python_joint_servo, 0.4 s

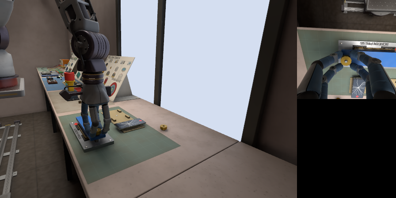R joints 57 42 114 0 24 -150, 526 -422 54, 0 0 -100, -5 100 0, 17, tips 18 -16 147, 18 16 146, -18 17 147, -18 -17 146. Torso joints 465. Base. Camera 375 -896 290, 58 77 -27, 81 -59 3
arm.servo_j([1.000, 0.732, 1.993, -0.003, 0.419, -2.620])
arm.gripper.move(0.017)
arm.move_thumb(0.018, -0.016, 0.147)
arm.move_index(0.018, 0.016, 0.146)
arm.move_middle(-0.018, 0.017, 0.147)
arm.move_ring(-0.018, -0.017, 0.146)
torso.move(0.465)
base.move(0.000, 0.000, 0.000)

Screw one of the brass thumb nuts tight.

arm.servo_j([1.000, 0.732, 1.993, -0.003, 0.418, -2.681])
arm.gripper.move(0.011)
arm.move_thumb(0.018, -0.012, 0.147)
arm.move_index(0.018, 0.013, 0.146)
arm.move_middle(-0.018, 0.013, 0.147)
arm.move_ring(-0.018, -0.013, 0.146)
